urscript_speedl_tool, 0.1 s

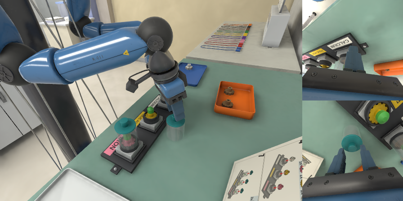R 52 302 366, 23 97 8, -33 0 94, 38. L 23 339 601, 13 89 -43, 96 0 29, 0. Base. Camera 403, -4 58 82, 100 7 0

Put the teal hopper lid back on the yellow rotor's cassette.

speedl(in_tool([0.013, -0.001, 0.061, 0.00, 0.00, 0.00]), a=5) # right
rq_move(152) # right
speedl(in_tool([0.000, 0.000, 0.000, 0.00, 0.00, 0.00]), a=5) # left
rq_move(254) # left
set_base([0.000, 0.000, 0.00])
